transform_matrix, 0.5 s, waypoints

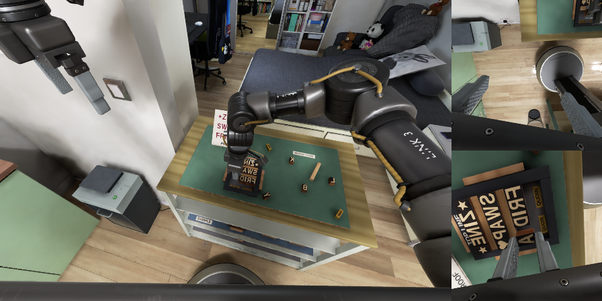R 491 -35 65, 0 0 -100, -97 26 0, 25. L 410 271 449, 0 0 -100, -52 -86 0, 110. Camera 127 1 636, 64 1 -77, 1 -100 0
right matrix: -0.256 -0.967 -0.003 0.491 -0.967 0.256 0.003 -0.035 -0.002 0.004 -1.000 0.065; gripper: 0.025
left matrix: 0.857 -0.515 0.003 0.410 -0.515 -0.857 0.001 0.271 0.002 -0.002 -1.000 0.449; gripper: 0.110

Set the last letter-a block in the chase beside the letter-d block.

right matrix: -0.255 -0.967 -0.004 0.493 -0.967 0.255 0.002 -0.036 -0.001 0.004 -1.000 0.049; gripper: 0.013
left matrix: 0.856 -0.517 0.003 0.410 -0.517 -0.856 0.001 0.271 0.002 -0.002 -1.000 0.449
